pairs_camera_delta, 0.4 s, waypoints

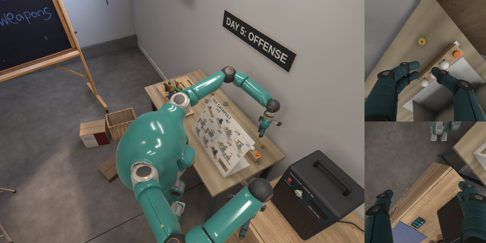R 236 361 835, 0 66 75, 30 -72 63, 126, tips 0 -75 146, 12 74 147, -12 74 147. L 486 72 1345, 0 66 75, -39 69 -61, 23, tips 0 21 146, 12 -19 146, -12 -19 147. Base. Camera 1204, -1 -66 -75

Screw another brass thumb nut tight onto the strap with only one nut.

R: position x=-1 y=-2 z=+1 rotation rx=-0.2 ry=+0.0 rz=+0.0 middle middle_x=+0 middle_y=+0 middle_z=+0 | L: position x=-1 y=-1 z=+1 rotation rx=-0.2 ry=+0.1 rz=-0.1 grip=+1 thumb thumb_x=+0 thumb_y=+0 thumb_z=+0 index index_x=+0 index_y=+0 index_z=+0 middle middle_x=+0 middle_y=+0 middle_z=+0 | base forward=+2 left=-5 turn_left=-1.6
